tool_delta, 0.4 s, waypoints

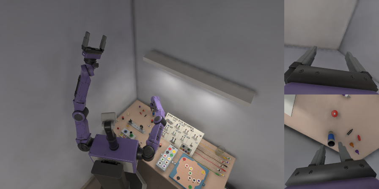R 123 1457 1128, -2 99 15, -99 0 -12, 43. L -250 417 825, 38 -87 31, 65 48 59, 94. Base. Camera 1577, -1 73 68, 100 1 0

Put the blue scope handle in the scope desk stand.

R506501535 L500500500 B500500500
